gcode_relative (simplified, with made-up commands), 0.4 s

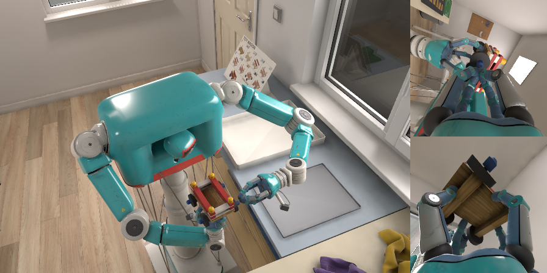R 385 0 363, -1 0 100, 100 0 1, 93, tips 0 -53 123, 39 0 123, 0 53 123, -42 0 124. L 418 93 367, 0 -100 0, 92 0 40, 0, tips 0 6 123, 7 0 124, 0 -7 123, -7 0 124. Base. Camera 919 -254 1203, -66 31 -68, 48 88 -6

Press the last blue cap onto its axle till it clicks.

T1 G91 G1 X0.0 Y0.0 Z0.0 A0.0 B0.0 C0.0 S78.4
T1 M100 (index) 0.1 0.0 0.5
T1 M100 (middle) 1.0 0.0 0.0
T1 M100 (ring) -1.0 0.0 0.3
T2 G91 G1 X7.8 Y-17.3 Z0.3
T2 M100 (thumb) 0.0 1.1 1.2
T2 M100 (index) 2.8 0.0 1.6
T2 M100 (middle) 0.0 -2.5 1.5
T2 M100 (ring) -2.9 0.0 1.6
